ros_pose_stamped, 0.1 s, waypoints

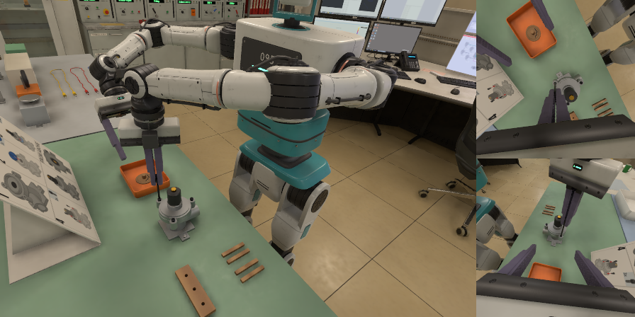R 445 -172 176, 0 71 -70, 100 0 0, 100. L 469 -42 161, -1 0 -100, -87 49 0, 4. Base. Camera 702 468 612, -59 -57 -57, -73 67 8
right_pose: {position: {x: 0.4449, y: -0.1717, z: 0.1759}, orientation: {x: -0.653, y: -0.653, z: -0.271, w: 0.273}}
right_gripper: {position: 0.1001}
left_pose: {position: {x: 0.4694, y: -0.0420, z: 0.1612}, orientation: {x: 0.505, y: -0.863, z: 0.000, w: 0.004}}
left_gripper: {position: 0.0044}
base: {forward: 0.0000, left: 0.0000, turn_left: 0.000}

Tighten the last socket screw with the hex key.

right_pose: {position: {x: 0.4452, y: -0.1713, z: 0.1758}, orientation: {x: -0.655, y: -0.651, z: -0.272, w: 0.270}}
left_pose: {position: {x: 0.4731, y: -0.0463, z: 0.1602}, orientation: {x: 0.165, y: -0.986, z: 0.003, w: -0.001}}
left_gripper: {position: 0.0000}
base: {forward: -0.0004, left: -0.0001, turn_left: 0.000}
